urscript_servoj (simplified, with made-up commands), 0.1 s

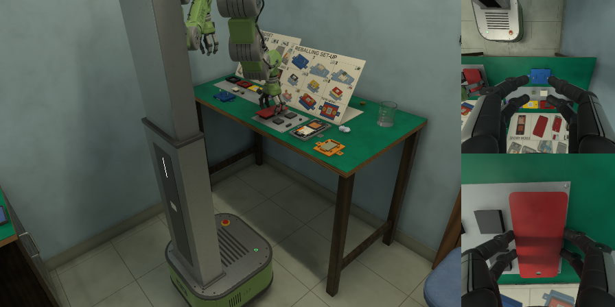R joints -37 20 16 47 149 100 95, 469 94 828, 0 0 -100, -1 100 0, 71, tips 19 -42 143, 18 45 146, -18 44 145, -18 -43 144. L joints 41 -33 91 60 106 164 -25, 353 430 1085, 0 -1 -100, 1 100 -1, 29, tips 18 23 146, 18 -23 146, -18 -22 146, -18 23 146. Torso joints 840. Base. Camera -580 -1045 1585, 47 69 -54, 79 -60 -8
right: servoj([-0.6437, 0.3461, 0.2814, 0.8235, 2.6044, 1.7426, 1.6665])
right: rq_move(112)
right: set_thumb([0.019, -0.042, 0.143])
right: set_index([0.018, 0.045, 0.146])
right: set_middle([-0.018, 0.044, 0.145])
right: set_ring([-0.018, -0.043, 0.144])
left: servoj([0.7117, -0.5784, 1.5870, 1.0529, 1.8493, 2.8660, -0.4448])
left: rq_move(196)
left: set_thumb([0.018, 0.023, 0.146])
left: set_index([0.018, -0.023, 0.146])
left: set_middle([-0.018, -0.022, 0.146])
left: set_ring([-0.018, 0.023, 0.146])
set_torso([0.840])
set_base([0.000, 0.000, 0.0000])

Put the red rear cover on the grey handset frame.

right: servoj([-0.5855, 0.2294, 0.3660, 0.9248, 2.5619, 1.8371, 1.5647])
right: rq_move(141)
right: set_thumb([0.019, -0.032, 0.141])
right: set_index([0.018, 0.030, 0.145])
right: set_middle([-0.018, 0.027, 0.143])
right: set_ring([-0.018, -0.027, 0.143])
left: servoj([0.7106, -0.5814, 1.5888, 1.0548, 1.8484, 2.8665, -0.4443])
left: rq_move(195)
set_base([0.000, 0.000, -0.0001])
